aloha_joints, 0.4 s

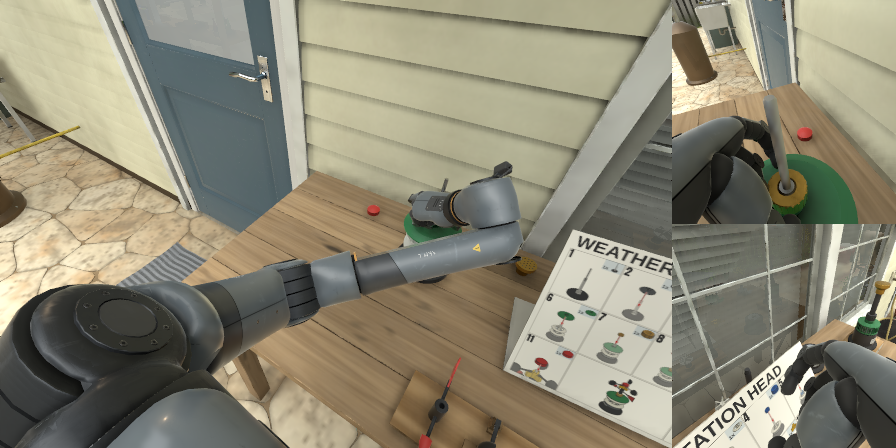R joints 23 68 -13 126 39 -89 115, 595 -324 1082, 46 33 -82, 48 -87 -9, 25, tips 17 18 108, 26 74 109, 6 44 75, -13 40 67. L joints 42 18 -39 83 -3 -108 136, 669 169 916, 47 -4 -88, 2 -100 6, 27, tips 17 -16 108, 27 -77 109, 6 -43 75, -13 -40 66. Torso joints 643. Base. Head 36 44. Camera 117 48 1402, 58 42 -69, 58 -81 0
[0.728, 0.316, -0.676, 1.440, -0.046, -1.893, 2.378, 0.28, 0.017, -0.016, 0.108, 0.027, -0.077, 0.109, 0.006, -0.043, 0.075, -0.013, -0.040, 0.066, 0.396, 1.185, -0.225, 2.195, 0.674, -1.562, 1.999, 0.26, 0.017, 0.018, 0.108, 0.026, 0.074, 0.109, 0.006, 0.044, 0.075, -0.013, 0.040, 0.067, 0.643, 0.000, 0.000, 0.000, 0.622, 0.768]

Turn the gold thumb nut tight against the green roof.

[0.721, 0.326, -0.676, 1.452, -0.044, -1.879, 2.361, 0.18, 0.017, -0.022, 0.108, 0.026, -0.068, 0.109, 0.006, -0.043, 0.074, -0.013, -0.040, 0.066, 0.396, 1.185, -0.225, 2.195, 0.674, -1.562, 1.999, 0.26, 0.017, 0.018, 0.108, 0.027, 0.074, 0.109, 0.006, 0.044, 0.075, -0.013, 0.041, 0.066, 0.643, 0.000, 0.000, 0.000, 0.621, 0.768]
